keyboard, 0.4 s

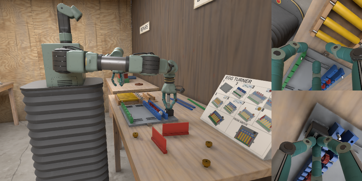R 197 317 988, 0 100 0, -97 0 -23, 3, tips 0 -10 147, 8 4 148, -8 4 147. L -137 224 1315, 0 100 0, 26 0 97, 39, tips 0 27 146, 24 -14 147, -24 -14 146. Base. Camera 387, 0 21 98, 100 2 0

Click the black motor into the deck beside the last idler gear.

R> a1 r5 thumb 0 2 -2 index 0 2 -2 middle 0 2 -2
